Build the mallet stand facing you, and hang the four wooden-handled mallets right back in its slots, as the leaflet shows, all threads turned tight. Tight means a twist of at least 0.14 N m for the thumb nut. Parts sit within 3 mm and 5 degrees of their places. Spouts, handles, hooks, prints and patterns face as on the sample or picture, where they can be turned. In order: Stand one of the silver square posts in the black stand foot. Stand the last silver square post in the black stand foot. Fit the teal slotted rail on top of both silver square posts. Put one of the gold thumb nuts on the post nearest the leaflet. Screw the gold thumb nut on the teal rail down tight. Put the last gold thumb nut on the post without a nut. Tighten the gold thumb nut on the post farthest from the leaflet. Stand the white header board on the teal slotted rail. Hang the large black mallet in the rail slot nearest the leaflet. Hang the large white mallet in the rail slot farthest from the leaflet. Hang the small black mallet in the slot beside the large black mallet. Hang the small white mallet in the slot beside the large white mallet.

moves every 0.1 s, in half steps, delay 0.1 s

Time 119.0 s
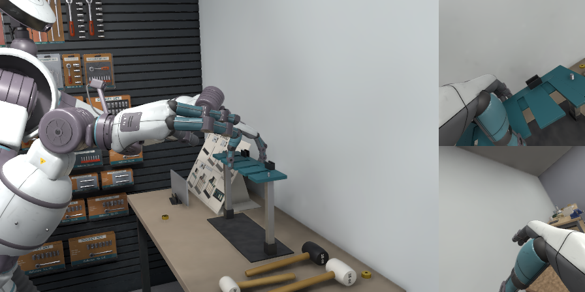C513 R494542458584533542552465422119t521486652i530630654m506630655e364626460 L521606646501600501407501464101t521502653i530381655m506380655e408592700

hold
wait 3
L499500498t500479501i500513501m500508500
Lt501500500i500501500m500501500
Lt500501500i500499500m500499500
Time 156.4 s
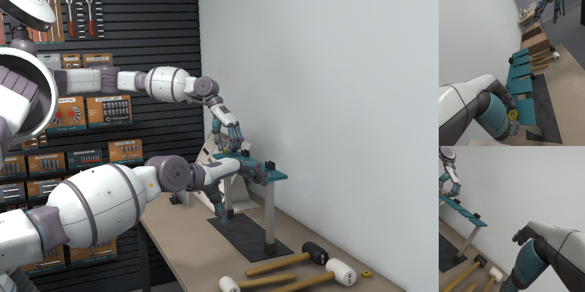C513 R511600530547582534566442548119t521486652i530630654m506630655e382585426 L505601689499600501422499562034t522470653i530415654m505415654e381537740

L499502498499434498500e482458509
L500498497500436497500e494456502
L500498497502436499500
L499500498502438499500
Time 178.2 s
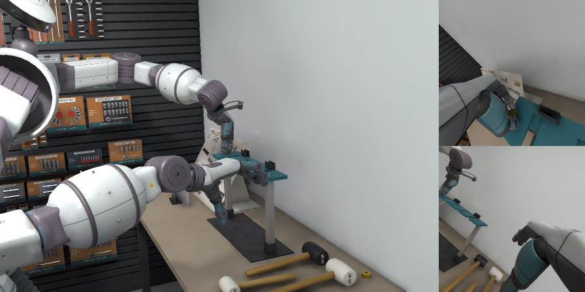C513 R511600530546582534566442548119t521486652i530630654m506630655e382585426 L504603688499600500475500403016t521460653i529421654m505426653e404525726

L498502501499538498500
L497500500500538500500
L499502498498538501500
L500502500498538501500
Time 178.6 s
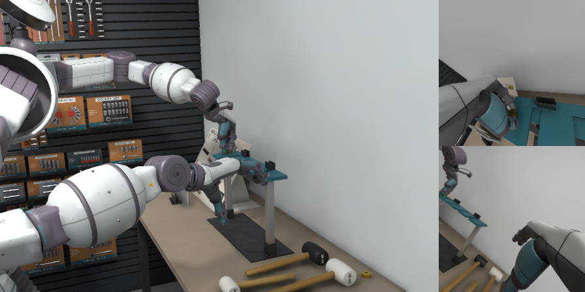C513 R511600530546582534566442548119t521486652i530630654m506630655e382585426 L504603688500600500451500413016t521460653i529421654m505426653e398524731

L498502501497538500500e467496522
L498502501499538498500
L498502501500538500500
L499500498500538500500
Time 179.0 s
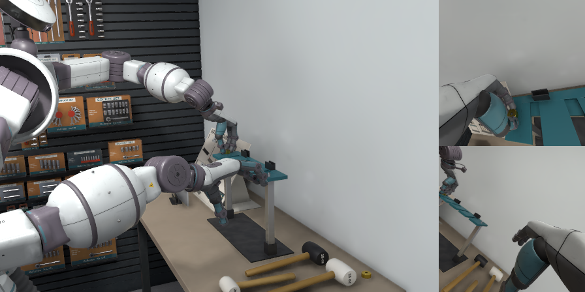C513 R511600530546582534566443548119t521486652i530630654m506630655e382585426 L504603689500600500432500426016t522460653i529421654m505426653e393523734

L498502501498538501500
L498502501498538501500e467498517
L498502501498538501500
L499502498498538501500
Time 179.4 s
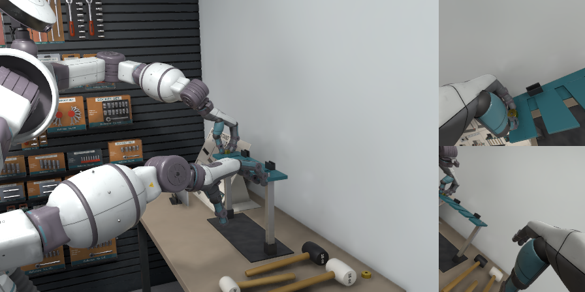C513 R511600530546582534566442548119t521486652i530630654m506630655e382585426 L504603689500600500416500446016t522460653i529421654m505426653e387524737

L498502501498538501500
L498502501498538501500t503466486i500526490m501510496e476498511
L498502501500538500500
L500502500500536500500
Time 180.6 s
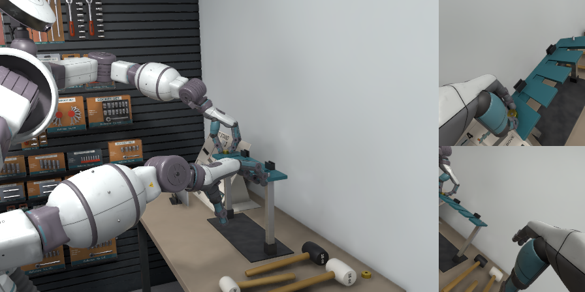C513 R511600530546582534566442548119t521486652i530630654m506630655e382585426 L504603689500600499400500500016t521460653i529422654m505425654e378524742

Lt500501500i500499500m500499500
Li500499500
Lt500500499i500499499m500499499
Li500499500m500499500
Lt501504500i500495500m500494500
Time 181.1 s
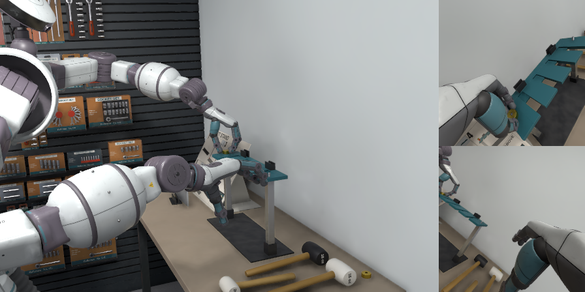C513 R511600530546582534566442548119t521486652i530630654m506630655e382585426 L504602689500600499400500500021t520463653i529419654m505423654e378524741

Lt501508500i500491500m500490500
Li500490500m501490500
Lt500504500i500492500m501495500
Li501495500m501500501
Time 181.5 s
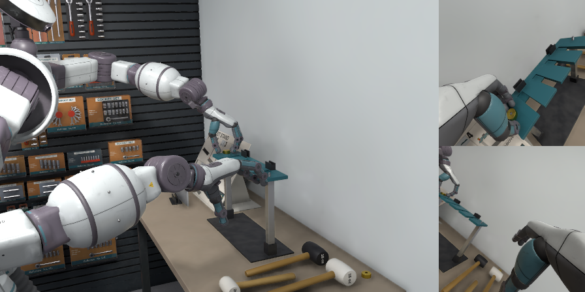C513 R511600530546582534566442548119t521486652i530630654m506630655e382585426 L504602689500600500400500500038t521470653i529410654m506413654e378524741

Li501498500
Li501500500
Li500501500
Li500503500
Li500504500
hold
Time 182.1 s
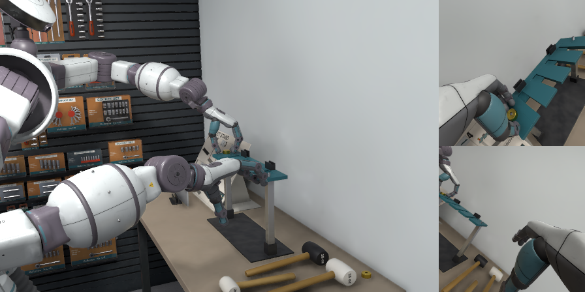C513 R511600530546582534566442548119t521486652i530630654m506630655e382585426 L504602689500600500400500500037t521470653i530410654m506415655e378524741

hold
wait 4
L501498502500490500500e503492498
L504496502500476500500e511490494
L504496502500458500500
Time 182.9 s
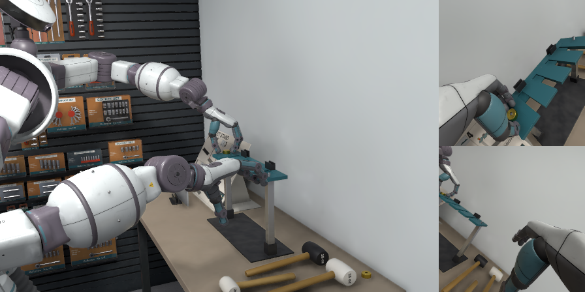C513 R511600530546582534566442548119t521486652i530630654m506630655e382585426 L504602689500600499400500498036t521470653i530412654m506415655e378523741

L502502499501442502500i500501500
L502502499500432500500i500502500e540500483
L502500499502428499500i500503500
L500502500503434500500i500502500
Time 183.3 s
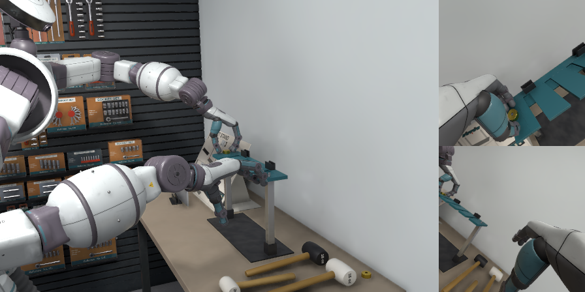C513 R511600530546582534566443548119t521486652i530630654m506630655e382585426 L504602689500600498410499457035t521470653i530413654m506415655e385523738

L500502497501444502500e548498474
L502502499501462502500
hold
hold
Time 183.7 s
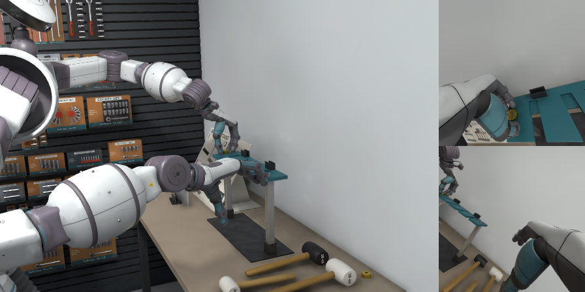C513 R511600530546582534566442548119t521486652i530630654m506630655e382585426 L504603689500600499429499429035t521470653i530415654m506415655e392523734

hold
Lt500498500i500502500m500504499
Lt500494500i500506500m500508499
Lt500491501i500509501m500510500
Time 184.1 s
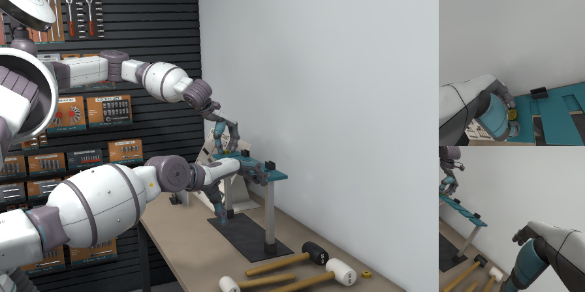C513 R511600530546582534566442548119t521486652i530630654m506630655e382585426 L504603689500600499429499429032t521469653i530416654m506417654e392523734

Lt500490500i500510500m500504500
L500502500500498500500t500497500i500505500m500504500
Lt501494498i500506498
L500502500500500500500t502482494i499513495m500506498
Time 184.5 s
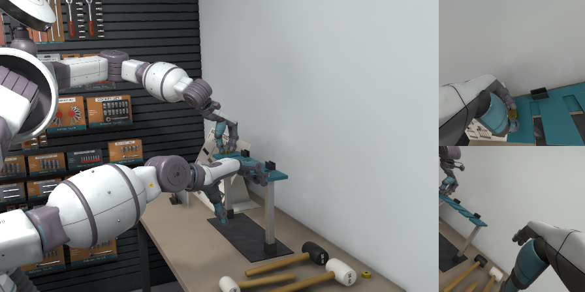C513 R511600530546582534566442548119t521486652i530630654m506630655e382585426 L504602689500600499430499429020t521463654i530422656m506423654e392523734

Lt504468488i499521492m500509496
Lt504466486i499523491m500510495
Lt504473491i499519493m501507497
Lt503476492i499518494
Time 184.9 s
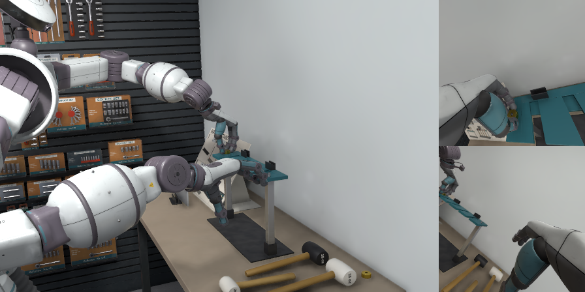C513 R511600530546582534566442548119t521486652i530630654m506630655e382585426 L504603689500600499430499429016t521461653i531423655m506426653e392523734

hold
Lt503477492i499517494
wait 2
L500502500500506500500
L500502500500516500500t504476492i499518494
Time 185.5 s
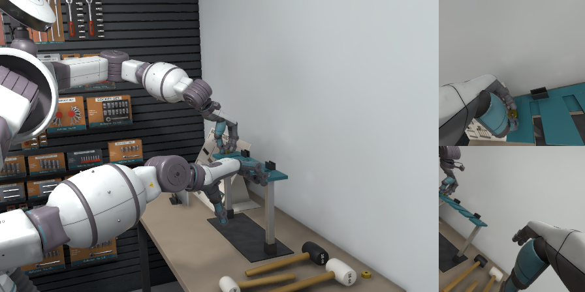C513 R511600530546582534566442548119t521486652i530630654m506630655e382585426 L504603689500600499429500430016t521461653i531423655m506426654e392523734

L498502501500524500500
L497502500500528500500t504472490i498520492m500508497
L499502498500528500500t504469488i498523491m500509496
L500502500498528501500t504466486i498525490m500510496
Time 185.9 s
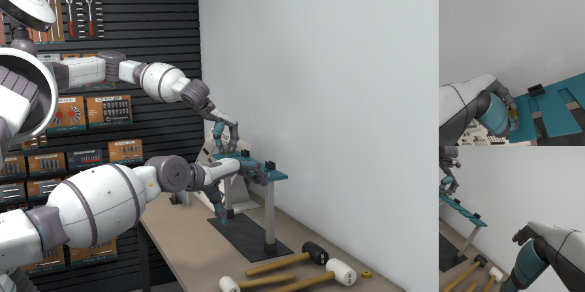C513 R511600530546582534566442548119t521486652i530630654m506630655e382585426 L504603689500600500418500443016t522461653i530423655m506426654e388523737

L500502500498528501500m501509496e480494510
L498502501498528501500
L498502501500528500500t504468488i499523491
L500502500500528500500t504470489m501507497
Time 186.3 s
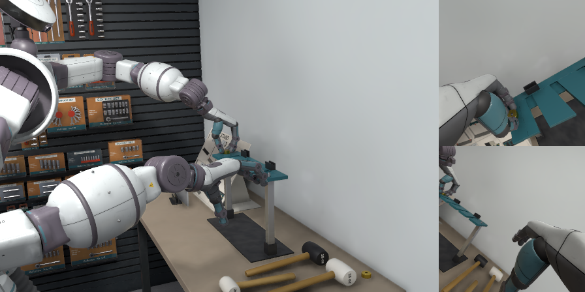C513 R511600530546582534566442548119t521486652i530630654m506630655e382585426 L504603689500600500408500460015t522461653i530423655m506427653e384523739

L500502500500524500500i500522492
Lt503472489i500521492
hold
hold
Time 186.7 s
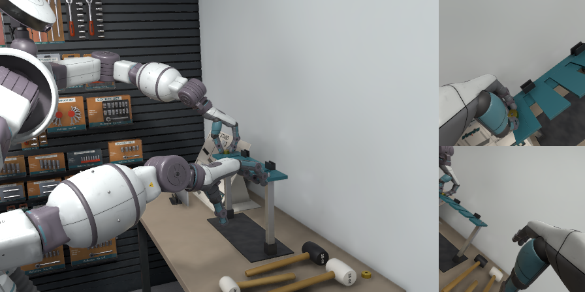C513 R511600530546582534566442548119t521486652i530630654m506630655e382585426 L504603689500600500405500470015t522461652i531423655m506426654e382523740

Lt503471489i498522492
Lt502477492i498517494m500506497
L500500500t501492498i500506498m500502499
Lt501500500i501500500m501500500
Lt500501500i501499500m500499500
Lm500499500
Lt500500499i500499500m500499500
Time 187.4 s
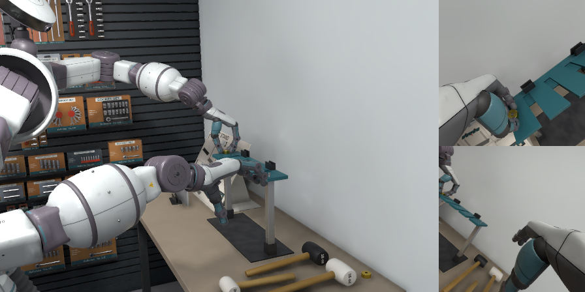C513 R511600530546582534566442548119t521486652i530630654m506630655e382585426 L504603689500600500405500470019t522463653i532422655m506425654e382523740

Lt500502500i500497500m500497500
Lt500507500i499493500m500491500
Lt500508501i498492500m500489500
Lt500505500i498492499m500492500
Lt500501500m500498500
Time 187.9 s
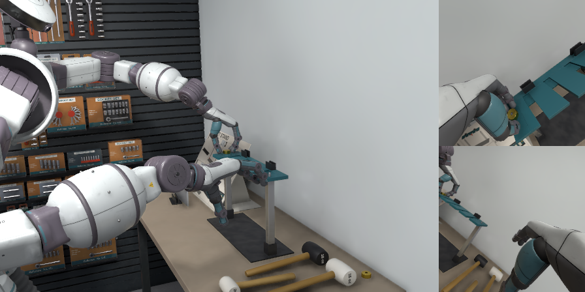C513 R511600530546582534566442548119t521486652i530630654m506630655e382585426 L504603689500600500405500470036t522470653i530414655m506414654e382523740

Li499499500
Li500502500
Li500503501
Lt500499500i501500500
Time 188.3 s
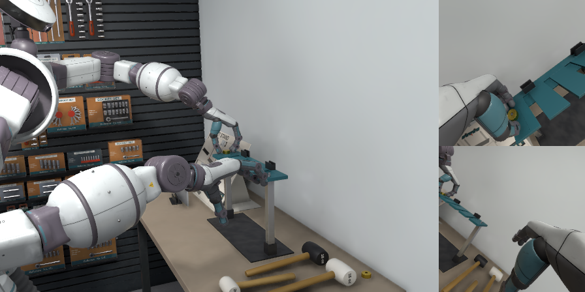C513 R511600530546582534566442548119t521486652i530630654m506630655e382585426 L504603689500600500405500470035t522469653i529413654m506415654e382523740

Lt500492499i500504500m500502500
L500500500t501485497i500508498m500505499
Lt501485497i500509498
L500498500500492500500t499507501i500498500m500498500
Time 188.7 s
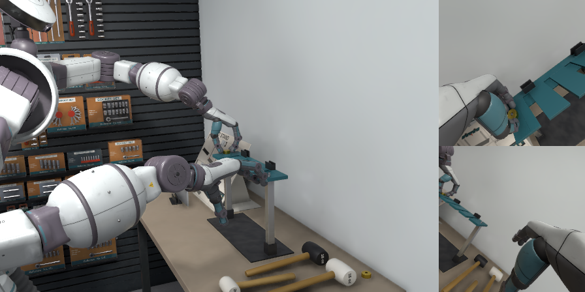C513 R511600530546582534566442548119t521486652i530630654m506630655e382585426 L504603689500600500405500470020t522459651i530418654m506419653e382523740

L500496500500476500500t499512502i500496501m500496501
L502496499500456500500t499513502i500496501e531494485
L502500499500440500500t500505501
L502502499501430502500t501500500e557494470
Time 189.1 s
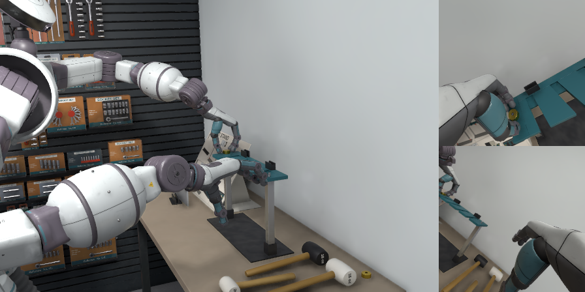C513 R511600530547582534566442548119t521486652i530630654m506630655e382585426 L504602689500600499416500446036t521471653i530414655m506415654e387523737

L502504499501426502500t500498500i500501500
L502502499501432502500
L502502499501442502500t500499500e553502468
L500504500501460502500
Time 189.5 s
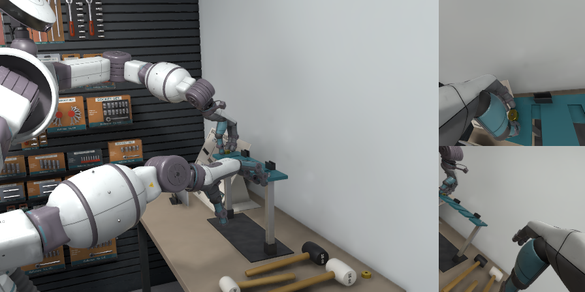C513 R511600530546582534566443548119t521486652i530630654m506630655e382585426 L504603689500600498448499414034t521470653i530415655m506415654e397524731

hold
Li500499500
hold
Lt500496500i500503500m500503500
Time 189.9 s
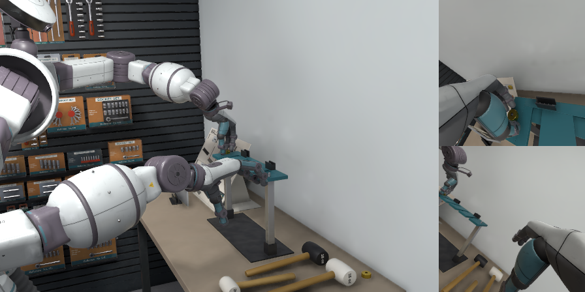C513 R511600530546582534566442548119t521486652i530630654m506630655e382585426 L504603689500600499456499410034t521469653i530415654m506415654e400524730

Lt500493500i500507500m500506500
Lt500490500i500510500m500509500
Lt500499500i500502500m500499500
Lt501487496i500508497m500503498
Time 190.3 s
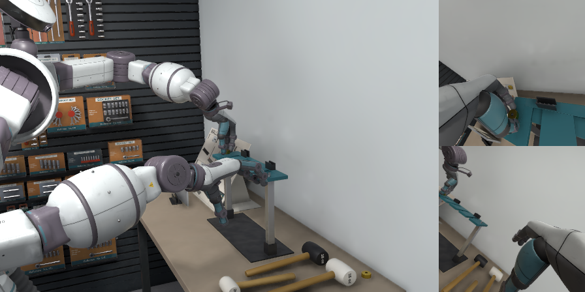C513 R511600530546582534566442548119t521486652i530630654m506630655e382585426 L504602689500600499456499410022t521463654i530421655m506422654e400523730

Lt503473490i500516494m500506497
Lt503472490i500518494m500509497
Lt502481494i499514496m500504499
Lt503484495
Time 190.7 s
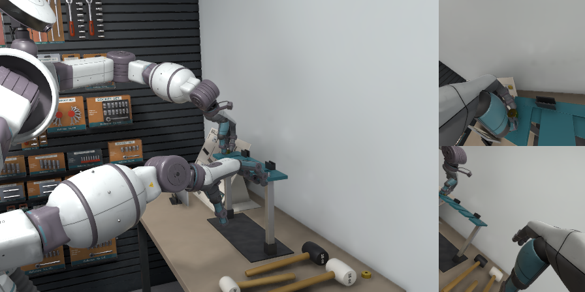C513 R511600530546582534566442548119t521486652i530630654m506630655e382585426 L504603689500600499456499410016t521460652i531421654m506424653e400524730

Lt503480494i499516495m501504499
Lt504477492i499517494
Lt504476492i499518494m500506498
Lm500506498
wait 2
L499500498500506500500
L499500498500520500500
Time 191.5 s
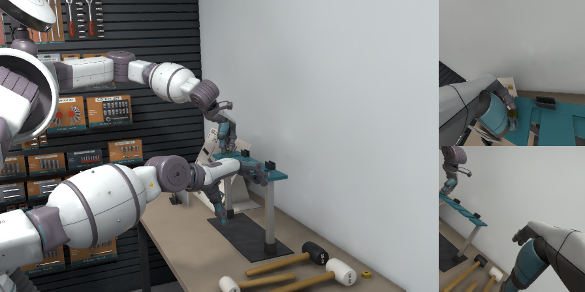C513 R511600530546582534566442548119t521486652i530630654m506630655e382585426 L504603689500600499455499410016t521460652i530422654m506424653e400524730

L499500498500532500500
L498500501500536500500t504474491i500519494
L500500500500536500500t505471489i500522492m501507497e469494518
L498500501500536500500t505475491i499519493m501506498
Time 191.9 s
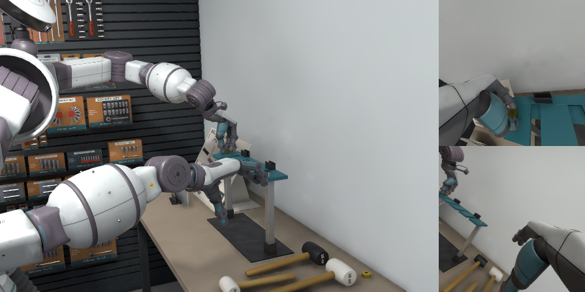C513 R511600530546582534566442548119t521486652i530630654m506630655e382585426 L504603689500600500438500422016t521460652i530422654m506424653e394523733

L499500498498538501500t505471489i498521492m500507497
L498500501498538501500t505468487i498524491m500509496
L498500501497536500500t505466486i499525490e467498517
L498500501499536498500t505468488i500523492m501508497
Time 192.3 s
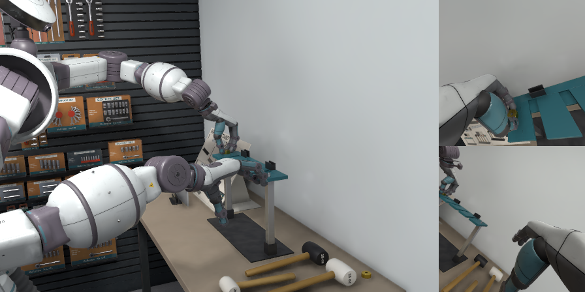C513 R511600530546582534566442548119t521486652i530630654m506630655e382585426 L504603689499600500420499440016t521460652i530422654m506425653e388523736

L498500501499536498500t505468487i500524491
L500500500500536500500t506466486i499525491
L500500500498536501500i498525490m500509496
L499500498498536501500t505469487i498523491m500508496
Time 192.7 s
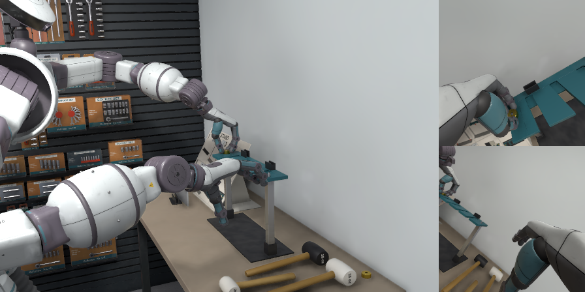C513 R511600530546582534566442548119t521486652i530630654m506630655e382585426 L504603689500600500409500459016t521459652i531422654m506425653e384523739

L498502501500536500500t505468487i500524491e480496510
L498502501500536500500t504474490i500520492m501506497
L500502500498536501500t504475491i499520493m501506498
L498500501498536501500t505472489i498521492m501507497
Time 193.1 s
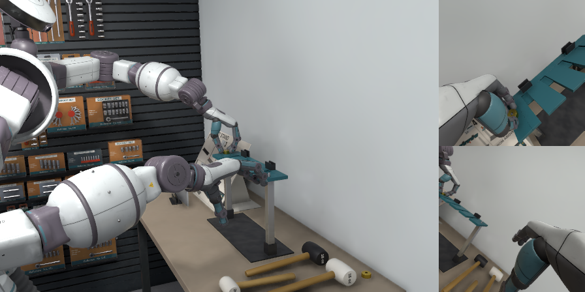C513 R511600530546582534566442548119t521486652i530630654m506630655e382585426 L504603689500600500401500486016t521459652i531422654m506425653e379523741

L500500500498528501500
L500500500500516500500t504477492i499518494m501506498
hold
hold
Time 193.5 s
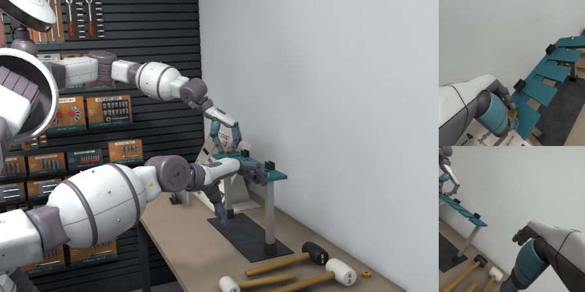C513 R511600530546582534566442548119t521486652i530630654m506630655e382585426 L504602689500600500400500502016t522460653i530422654m506425653e378523741

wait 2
Lt502488497i500509498m500503499
L499500498t500499500i500501500m500501500
Lt500501500i500499500m500499500
hold
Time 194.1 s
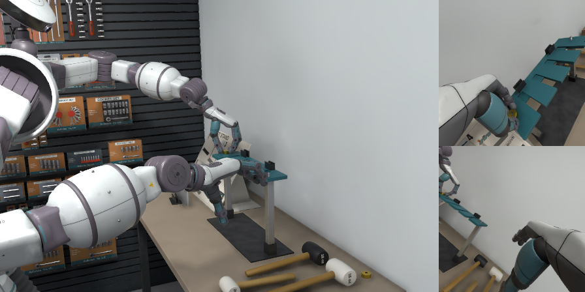C513 R511600530546582534566442548119t521486652i530630654m506630655e382585426 L504602689500600500400500502018t521462653i530421655m506424653e378523741

Lt500500499i500499500m500498500
Li500499500
Lt500504500i500495500m500495500
Lt500508500i500492499m500491500
Li500492500m500491501
Lt500504501i500496500m500496501
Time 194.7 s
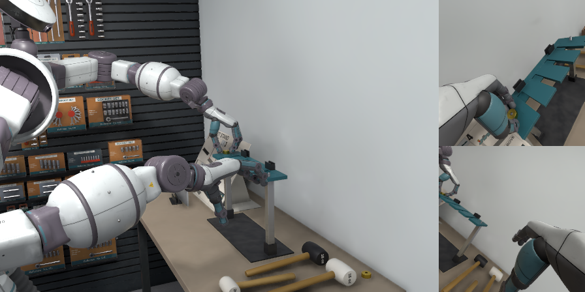C513 R511600530546582534566442548119t521486652i530630654m506630655e382585426 L504602689500600500400500502031t521467653i530414654m506416654e378523741

Li500501501
Li500503500
hold
hold
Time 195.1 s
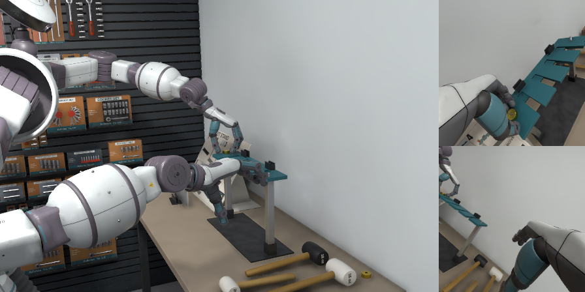C513 R511600530546582534566442548119t521486652i530630654m506630655e382585426 L504602689500600500400500502035t521470654i530414655m506414654e378523741

hold
L501498502500488500500e505494496
L504496502500472500500t500500499
L504496502500450500500
L502502499500432500500e532500486
